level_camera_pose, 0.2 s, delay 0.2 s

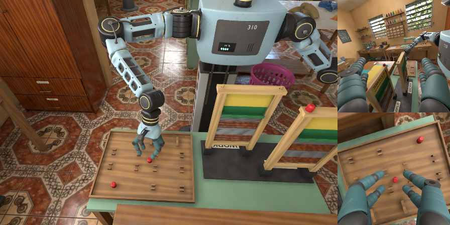R -76 668 424, -10 94 -32, -95 1 32, 38, tips 18 -27 131, 19 27 131, -19 27 131, -19 -27 131. L 597 261 549, -95 7 -31, -29 22 93, 112, tips 19 66 131, 19 -66 131, -19 -66 131, -19 66 131. Base. Camera 1556, 1 73 69, 100 -1 0
R481667356490594468405501532038t500500500i500500500m500500500r500500500 L649565387405507469471522593112t500500500i500500500m500500500r500500500 B500500500

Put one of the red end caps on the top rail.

R480673356490594467405500530038r500499500
